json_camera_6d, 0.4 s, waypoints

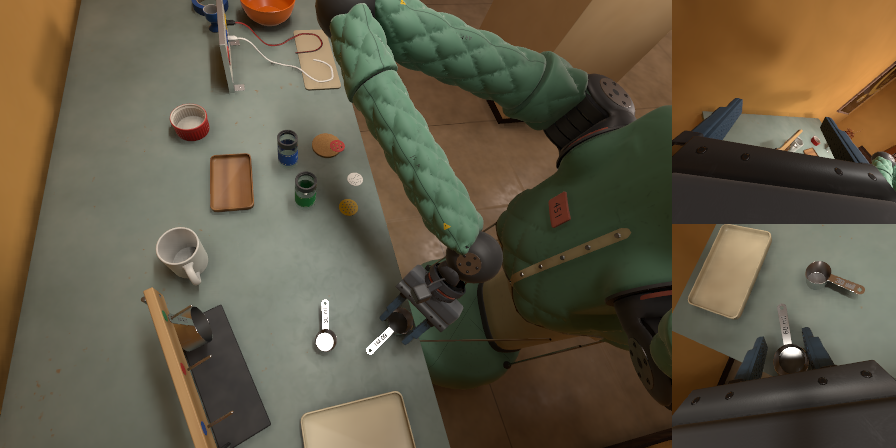R 120 200 672, -52 70 49, -68 -69 26, 50. L -60 376 146, -87 -45 20, 46 -89 5, 110. Camera 741, 11 -44 -89
{"right": {"position": [0.120, 0.200, 0.672], "rotation": [-0.513, 0.196, -0.836, -0.680, -0.687, 0.256], "gripper": 0.050}, "left": {"position": [-0.060, 0.376, 0.146], "rotation": [-0.153, -0.133, -0.979, 0.462, -0.886, 0.047], "gripper": 0.110}}

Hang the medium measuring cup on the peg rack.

{"right": {"position": [0.092, 0.235, 0.694], "rotation": [-0.528, 0.180, -0.830, -0.665, -0.696, 0.272], "gripper": 0.050}, "left": {"position": [-0.061, 0.376, 0.146], "rotation": [-0.153, -0.133, -0.979, 0.462, -0.885, 0.048], "gripper": 0.110}}
